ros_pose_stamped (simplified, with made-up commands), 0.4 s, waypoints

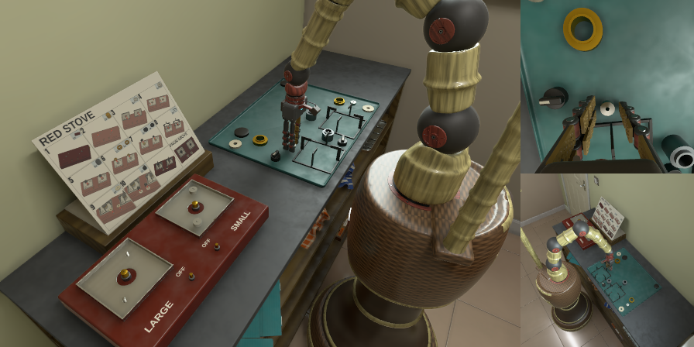R 449 -248 33, 0 0 -100, -26 -96 0, 40. Base. Camera 235 768 816, 24 -70 -67, -95 -31 -2
pose: {position: {x: 0.4493, y: -0.2481, z: 0.0328}, orientation: {x: -0.991, y: 0.132, z: -0.001, w: 0.001}}
gripper: {position: 0.0398}
base: {forward: 0.0000, left: 0.0000, turn_left: 0.000}

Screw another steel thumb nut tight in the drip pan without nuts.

pose: {position: {x: 0.4494, y: -0.2485, z: 0.0331}, orientation: {x: -0.991, y: 0.132, z: -0.001, w: 0.001}}
gripper: {position: 0.0108}
base: {forward: 0.0002, left: 0.0001, turn_left: 0.000}
